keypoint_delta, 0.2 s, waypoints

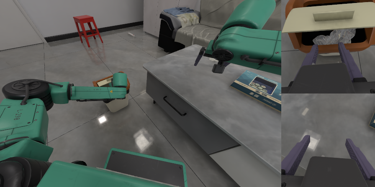R 302 237 376, 29 81 51, 87 0 -50, 80. L -187 466 469, -39 75 54, 81 0 59, 45. Camera 824, 0 75 66, 100 0 0

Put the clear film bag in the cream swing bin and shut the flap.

R500501499501498502501499502 L444431500483518460540518500
